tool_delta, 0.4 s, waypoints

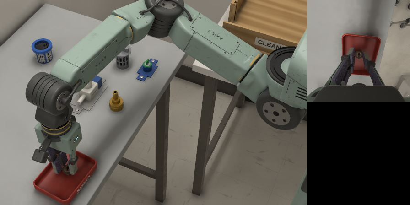R -204 930 635, 0 100 0, 91 0 -41, 22. Camera 1820, 0 75 67, 100 0 0

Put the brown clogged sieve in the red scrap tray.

R500500487500501498499
